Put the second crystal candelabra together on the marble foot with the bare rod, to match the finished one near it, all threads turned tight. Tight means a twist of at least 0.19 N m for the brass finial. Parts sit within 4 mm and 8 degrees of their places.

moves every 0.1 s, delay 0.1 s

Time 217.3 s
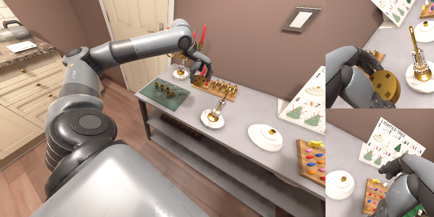C550 R621552273500600500580500560096t517487622i529606623m506607625r482607621e614523171 L550574357506599485403502475059t518491624i527416624m506414624r486457556e443547336 E538550

L542476478500512499500
L539477479500510499500
L530482484501507500500
L520487489501505500500t502462491
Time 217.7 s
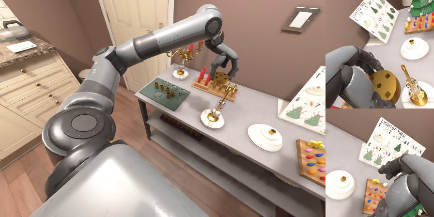C550 R621552273500600500580500560096t517487622i529606623m506607625r482607621e614523171 L568565348503599484400502492059t518491624i527416624m506414624r486457556e461546339 E538550

L509492494
hold
L499498500500500499500
hold
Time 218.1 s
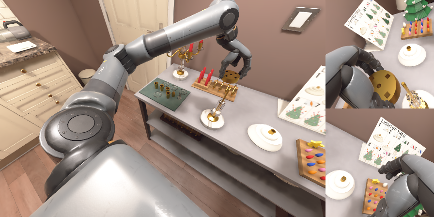C550 R621552273500600500580500560096t517487622i529606623m506607625r482607621e614523171 L572562346503599485400502495059t516491624i527416624m506414624r486457556e464546339 E538550

L500498498
L500499490e498498500
L499499482e496497500
L499500479e496498500
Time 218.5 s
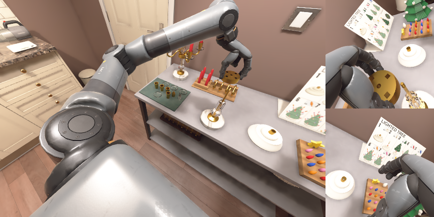C550 R621552273500600500580500560096t517487622i529606623m506607625r482607621e614523171 L572563344503599485400502495059t516491624i527416624m506414624r486457556e463546339 E538550

L499501479499500500500
L500503486
L500505494
L500506499
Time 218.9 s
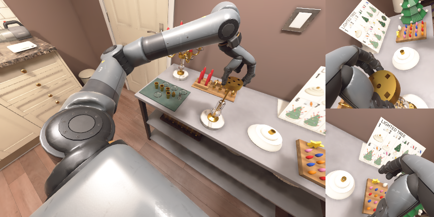C550 R621552273500600500580500560096t517487622i529606623m506607625r482607621e614523171 L572565337503599484400502495059t516491624i527416624m506414624r486457556e462547339 E538550

L500505500
hold
hold
hold
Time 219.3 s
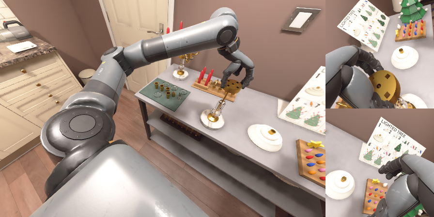C550 R621552273500600500580500560096t517487622i529606623m506607625r482607621e614523171 L572567337503599484400502495059t516491624i527416624m506414624r486457556e462548339 E538550

hold
hold
L499497499
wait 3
L499507500
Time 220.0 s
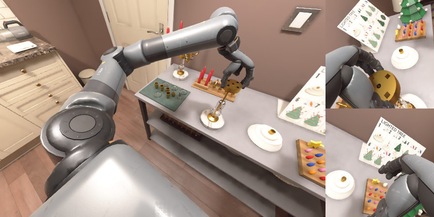C550 R621552273500600500580500560096t517487622i529606623m506607625r482607621e614523171 L572567337503599484400502495059t516491624i527416624m506414624r486457556e462548339 E538550

L499517500
L500524500
L500527499
L500527499
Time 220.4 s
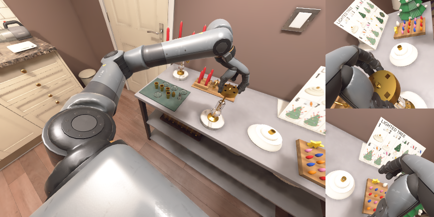C550 R621552273500600500580500560096t517487622i529606623m506607625r482607621e614523171 L572577337503599484400502495059t516491624i527416624m506414624r486457556e460552339 E538550

L499525499
L499517499
L500510499t505462492
L500505499
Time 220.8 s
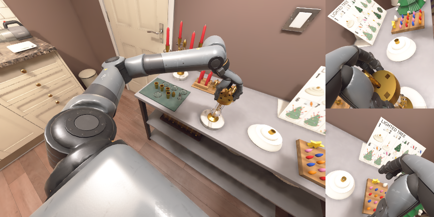C550 R621552273500600500580500560096t517487622i529606623m506607625r482607621e614523171 L572586337503599484400502495059t516491624i527416624m506414624r486457556e459556338 E538550

L499503500
L499501500
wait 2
L500498500
hold
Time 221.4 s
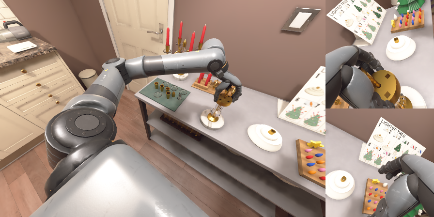C550 R621552273500600500580500560096t517487622i529606623m506607625r482607621e614523171 L572587337503599484400502495059t517491624i527416624m506414624r486457556e459556338 E538550

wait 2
L499500500t502476497i499512499m500511498
Lt500496500i500502500m500502500
Lt500501500i500499500m500499500
Lt500502500i500499500m500499500
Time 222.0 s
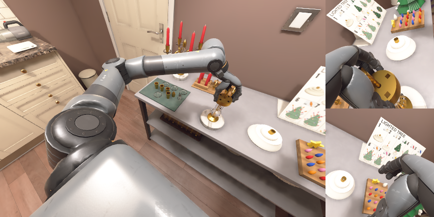C550 R621552273500600500580500560096t517487622i529606623m506607625r482607621e614523171 L572587337503599484400502495062t517493624i527414624m506413625r486457556e459556338 E538550

Lt500502500i500498500m500498500
Lt500502500i500498500m500498500
Lt500507499i501494500m500494500r500501503
Lt500504500i500495500m500495500r500502506
Lt500502500i500498500m500497500r500502507
Lt500498500i500502500m500501500r500502506
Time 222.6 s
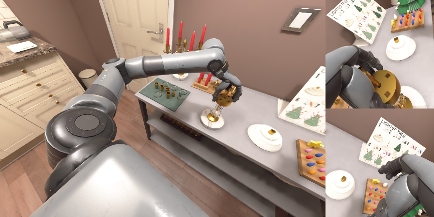C550 R621552273500600500580500560096t517487622i529606623m506607625r482607621e614523171 L572587337503599484400502495075t517499623i528408624m506406625r487459560e459556338 E538550

L500499502m500503500r500501505
L500497509m500504500
L498495518500501500500
L494495526501503500500
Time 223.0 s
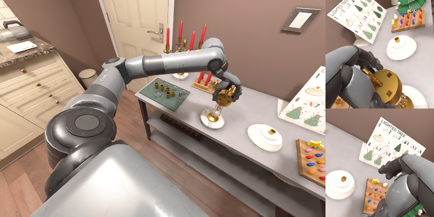C550 R621552273500600500580500560096t517487622i529606623m506607625r482607621e614523171 L572586340503599484400502496070t517496623i527410624m506410625r487460566e459556339 E538550

L488497533502504500500
L477503538503505500500
L469508539504506500500
L465513538504506500500
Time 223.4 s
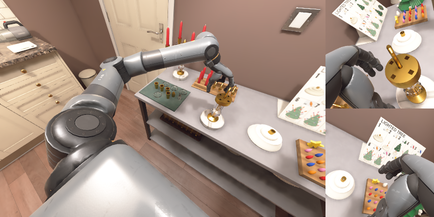C550 R621552273500600500580500560096t517487622i529606623m506607625r482607621e614523171 L564586354502599488400502502069t517496623i527410624m506410625r487460566e454556338 E538550

L464517535503506500500
L462520533503506500500e478502495
L462521531503506500500e480500495
L461522530503506500500
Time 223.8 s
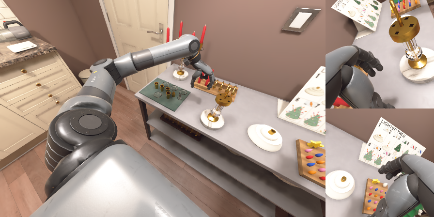C550 R621552273500600500580500560096t517487622i529606623m506607625r482607621e614523171 L547594369502600493401502512069t517496623i527410624m506410625r487460566e445557336 E538550

L462524528503506500500
L465525526503506500500
L471525520503505500500
L481522511503504500500
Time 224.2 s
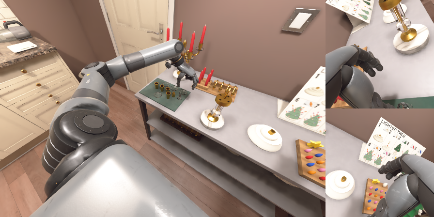C550 R621553273500600500580500560096t517487622i529606623m506607625r482607621e614523171 L531605381502600497402502521069t517496623i527410624m506410625r487460566e440560334 E538550

L491516504502503500500
L497508501
hold
hold
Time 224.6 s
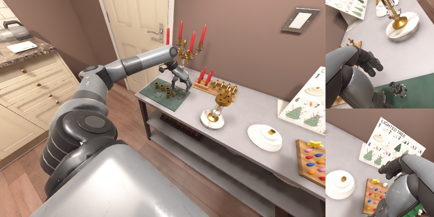C550 R621553273500600500580500560096t517487622i529606623m506607625r482607621e614523171 L527611383502600499403502524069t517496623i527410624m506410625r487460566e439561333 E538550

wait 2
Lt500494500i499505500m500504500
Lt500489500i499511500m500510500
Lt500487500i499513500m500512500
Lt500498500i500503500m500504500
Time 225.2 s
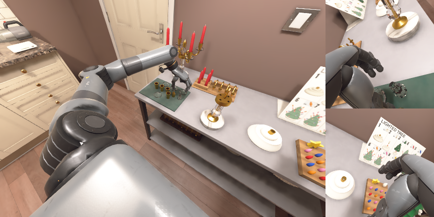C550 R621553273500600500580500560096t517487622i529606623m506607625r482607621e614523171 L527610383501600499403501524056t517489623i527418625m506417625r487460566e439561333 E538550

Lt500488499i500505500m500505499r500500499
Lt500499500m500504500r500500501
Lt500497500
Lt500493499i500504499m500504499r500499500
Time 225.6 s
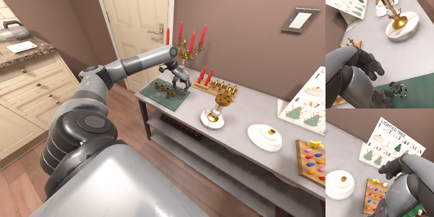C550 R621553273500600500580500560096t517487622i529606623m506607625r482607621e614523171 L527610383501600499403501524041t517482623i526424625m506423624r487460566e439561333 E538550

Lt500501500i500501500m500501500r500499500
Lt500495500i500503500m500503500r500500499
L500503498t500503501i500499501m500499501r500501501
L501510495500499499500
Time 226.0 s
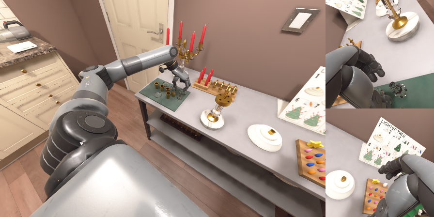C550 R621553273500600500580500560096t517487622i529606623m506607625r482607621e614523171 L527611383501600499403502524036t517479623i526427624m506426624r487459566e439561333 E538550

L502517493
L502522493500498500500
L502523493500498500500e497505498
L501521495
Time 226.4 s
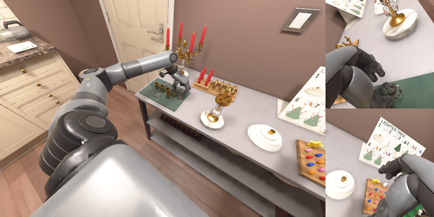C550 R621553273500600500580500560096t517487622i529606623m506607625r482607621e614523171 L528618380502600499402502522039t517481624i526425625m506425625r487460567e438564332 E538550

L500517498
L500514499
L500510499
hold
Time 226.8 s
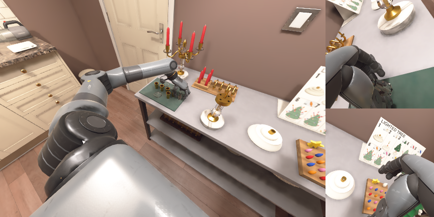C550 R621552273500600500580500560096t517487622i529606623m506607625r482607621e614523171 L528625379502600500402502522039t517481624i526425625m506425625r487460567e438566332 E538550

hold
hold
L500500500t500495500i499505500m500505500
Li499506500
Lt500495500i499506500m500506500
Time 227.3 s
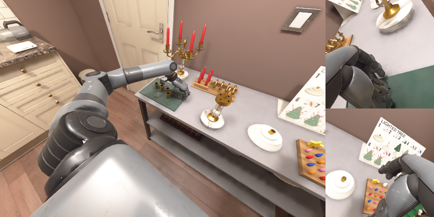C550 R621552273500600500580500560096t517487622i529606623m506607625r482607621e614523171 L528626379502600500402502522035t517479624i526427625m506427625r487460567e438566332 E538550

Lt500496500i499506500m500506500
Lt500496500i499506500m500506500
Lt500501500i499506500m500501500
Lt500499499i500502499m500502499
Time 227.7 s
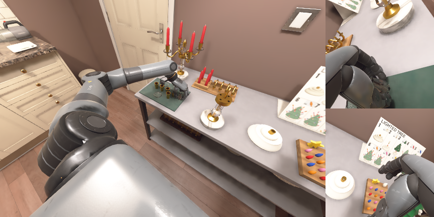C550 R621552273500600500580500560096t517487622i529606623m506607625r482607621e614523171 L528626379502600500402502522026t517476624i525434625m506432625r487460567e438566332 E538550

Lt500493498i500503498m500504498r500499499
Lt501486497i500504498m500506498r500500497
Li500505499
Lm500506498r500500497
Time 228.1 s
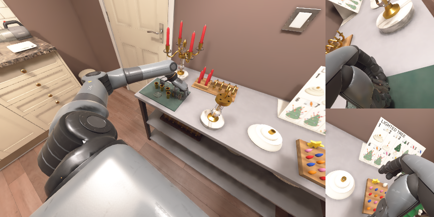C550 R621552273500600500580500560096t517487622i529606623m506607625r482607621e614523171 L528626379502600500402502522024t517475623i525436624m506433625r487460565e438566332 E538550

Lr500500497
Lr500500497
Lr500500497
hold
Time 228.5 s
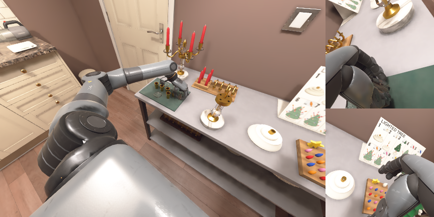C550 R621552273500600500580500560096t517487622i529606623m506607625r482607621e614523171 L528626379502600500402502522024t517475623i525436625m506433625r487460562e438566332 E538550

L500498500r500500497
L500493500
L501486500
L503477498500499500500t500489498r500499498
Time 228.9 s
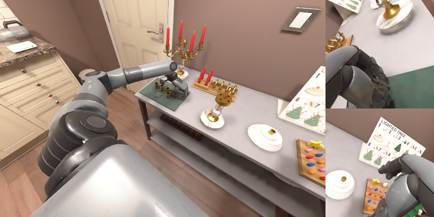C550 R621552273500600500580500560096t517487622i529606623m506607625r482607621e614523171 L528624379502600500402502521024t517475623i525436625m506433625r487460559e438565332 E538550

L508469493i500506499m500507498
L518463486500499500500t500487497i500507498
L527460480500498500500t501485496m500508497r500498499
L532460477500498501500t501484496m500508497e511486506
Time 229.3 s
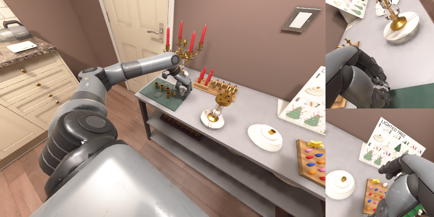C550 R621552273500600500580500560096t517487622i529606623m506607625r482607621e614523171 L534610375502600500402502520024t517475624i525436625m506433625r487459557e439561333 E538550

L533461477500498500500
L532461478500498500500
L532461477500498500500
L532460477
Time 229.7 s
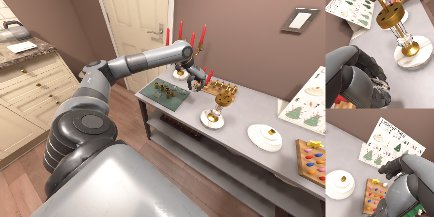C550 R621553273500600500580500560096t517487622i529606623m506607625r482607621e614523171 L549593365502600500401502517023t517474623i525436625m506433625r486457556e446556336 E538550

L531460477501499500500
L531460476501498500500
L530461476
L529462476e527485503
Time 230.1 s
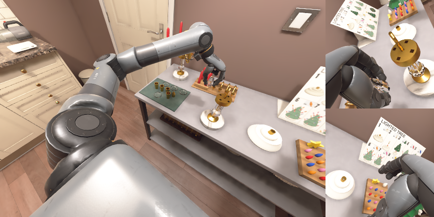C550 R621553273500600500580500560096t517487622i529606623m506607625r482607621e614523171 L563576355502600500401502514023t517474623i525436625m506433625r486457556e458551339 E538550

L526466478500499499500e526484502
L519475483e518489500
L512485489
L505493495
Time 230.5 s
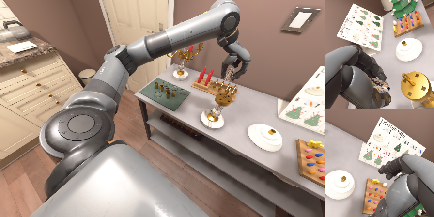C550 R621552273500600500580500560096t517487622i529606623m506607625r482607621e614523171 L573563347502600500401502513023t517474623i525436625m506433625r486457556e467545339 E538550

hold
hold
hold
hold
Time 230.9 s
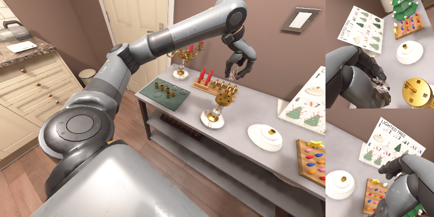C550 R621552273500600500580500560096t517487622i529606623m506607625r482607621e614523171 L574562346502600500401502513023t517474623i525436625m506433625r486457556e467545339 E538550

hold
hold
L500501500
hold
L500500500
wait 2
L498500494
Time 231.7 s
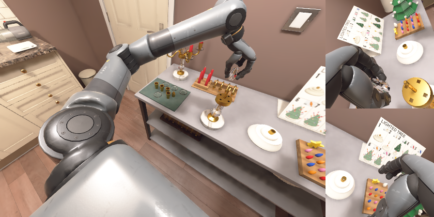C550 R621552273500600500580500560096t517487622i529606623m506607625r482607621e614523171 L574562346502600500401502513023t517474623i525436625m506433625r486457556e467546339 E538550

L497501487
L496501483
L496501481
L496502484
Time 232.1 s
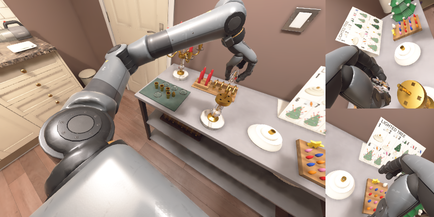C550 R621552273500600500580500560096t517487622i529606623m506607625r482607621e614523171 L573563341502600500401502513023t517474623i525436625m506433625r486457556e465546339 E538550

L497504488
L499505493
L500506497
L500506499
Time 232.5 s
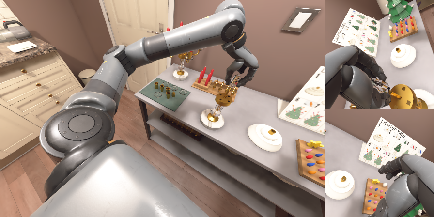C550 R621552273500600500580500560096t517487622i529606623m506607625r482607621e614523171 L572565336502600500401502513023t517474623i525436625m506433625r486457556e464547339 E538550

L500505500
L500503500t502484496
hold
hold
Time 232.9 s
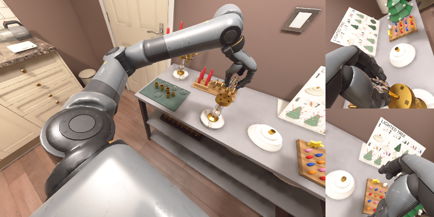C550 R621552273500600500580500560096t517487622i529606623m506607625r482607621e614523171 L572567336502600500401502513023t517474623i525436625m506433625r486457556e464548339 E538550

hold
L499508500
L500518500
L500525500
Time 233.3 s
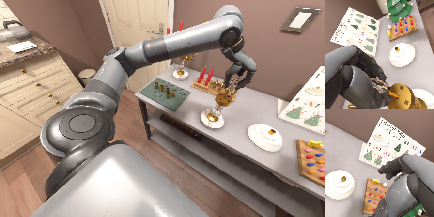C550 R621552273500600500580500560096t517487622i529606623m506607625r482607621e614523171 L572569336502600500401502513023t517474623i525436625m506433625r486457556e463549339 E538550

L500527500
L500520500
L500512499e497500500
L500508499e498499500
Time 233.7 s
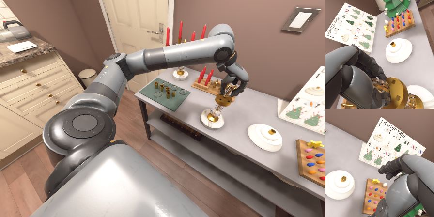C550 R621552273500600500580500560096t517487622i529606623m506607625r482607621e614523171 L572579336502600500401502513023t518474623i525436624m506433625r486457556e461552339 E538550

L499505500e498501500
Le500501500
hold
L500500500
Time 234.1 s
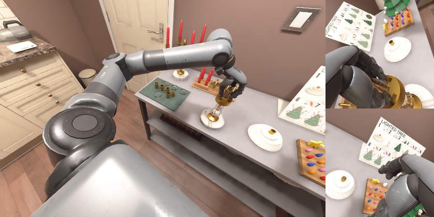C550 R621552273500600500580500560096t517487622i529606623m506607625r482607621e614523171 L572580336502600500401502513023t518474623i525436624m506433625r486457556e461552339 E538550

hold
hold
L500501500
L500502500
L500500500
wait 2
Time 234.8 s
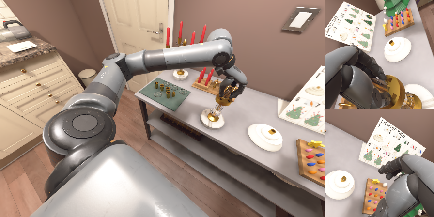C550 R621552273500600500580500560096t517487622i529606623m506607625r482607621e614523171 L572580336502600500401502513023t518474623i525436624m506433625r486457556e461552339 E538550

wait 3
Lt500490498i500504499m500505498
Lt500498500i500501500m500501500
Lt500501500i500499500m500499500
Lt500501500i500499500m500499500
Lt500502500i500498500m500498500
Lt500502500i500497500m500498500
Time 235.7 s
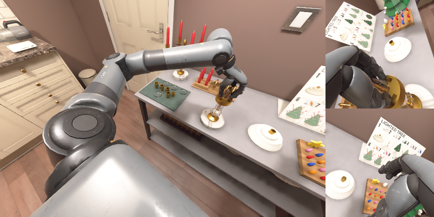C550 R621552273500600500580500560096t517487622i529606623m506607625r482607621e614523171 L572580336502600500401502513028t517477624i525434625m506431625r486457556e461552339 E538550

Lt500506500i501491500m500494500r500501502
Lt500505500r500502506
Lt500503500r500502508
Lr500502506
Lr500500505
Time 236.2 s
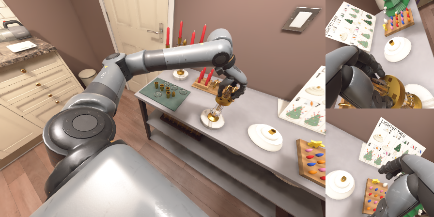C550 R621552273500600500580500560096t517487622i529606623m506607625r482607621e614523171 L572580336502600500401502513039t517481624i526426625m506425625r487459563e461552339 E538550

Lr500500503
L500499502
L501496509
L501493516
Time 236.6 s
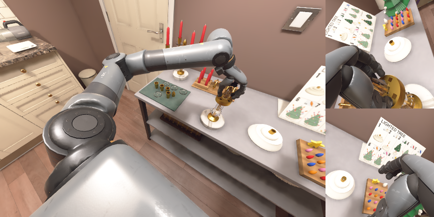C550 R621552273500600500580500560096t517487622i529606623m506607625r482607621e614523171 L572580337502600500401502513039t517481624i526425625m506425625r487460567e461552339 E538550

L499487520
L494481520
L486473516
L478470509501500501500
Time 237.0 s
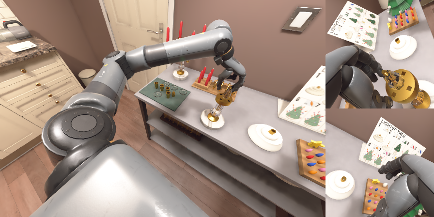C550 R621552273500600500580500560096t517487622i529606623m506607625r482607621e614523171 L570573345502600500401502513039t517481624i526425625m506425625r487460567e460549339 E538550

L474476499
L472486489500500500500
L471499479
L472506474e468496493
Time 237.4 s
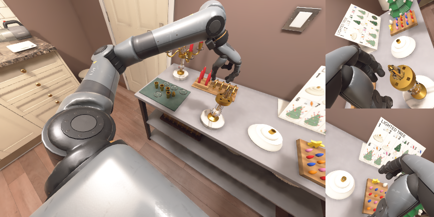C550 R621552273500600500580500560096t517487622i529606623m506607625r482607621e614523171 L559565343503600501401502513039t517481624i526425625m506425625r487460567e449546338 E538550

L478508477e474495493
L486507483
L495504492
hold
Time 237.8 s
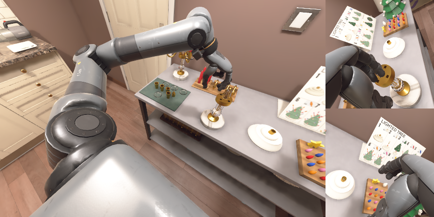C550 R621552273500600500580500560096t517487622i529606623m506607625r482607621e614523171 L551568334502600501401502513039t517481624i526425625m506425625r487460567e441545336 E538550

L500500500
hold
R499499500 L499499500
R500495500e500496500 L500496500e500495500
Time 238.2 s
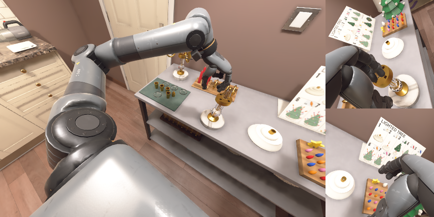C550 R621552273500600500580500560096t517487622i529606623m506607625r482607621e614523171 L551568334502600501401502513039t517481624i526425625m506425625r487460567e441545335 E538550

R500489500e500490500 L500489500e500489500
R500483500e500483500 L500483500e500483500
R500478499e500480500 L500477500e501479500
R500474499e500479501 L500474500e502478500
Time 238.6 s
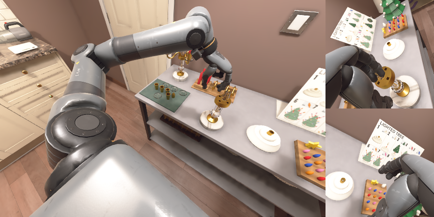C550 R621551273500600500580500560096t517487622i529606623m506607625r482607621e614522171 L551567334502600501401502513039t517481624i526425625m506425625r487460567e441543335 E538550

R500477500e500480501 L500477500e501480500
R500480501e501481501 L500480500e500481500
R500481500e500480500 L500481500e500480500
R500480500e500480500 L500480500e500479500
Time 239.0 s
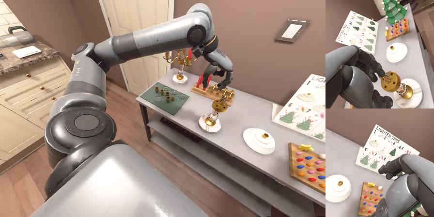C550 R621550273500600500580500560096t517487622i529606623m506607625r482607621e614522172 L551566334502600501401502513039t517481624i526425625m506425625r487460567e442543335 E538550

R499480500e500480500 L500481499e500480500
R499481500e500480500 L500481499e500481500
R500481500e500480499 L500481500e500481500
R500480500e500480499 L500480500e500479500
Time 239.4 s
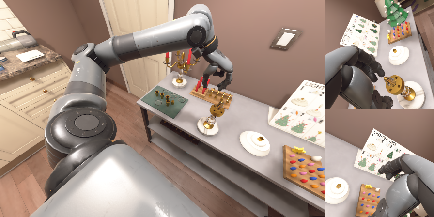C550 R621550273500600500580500560096t517487622i529606623m506607625r482607621e614522172 L551566334502600501401502513039t517481624i526425625m506425625r487460567e442543336 E538550

R500480500e500480500 L500479500e500479500
R500479499e500480500 L499479500e500480500
R500480499e500479500 L499480500e500480500
R500482500e499478499 L500483500e499479500
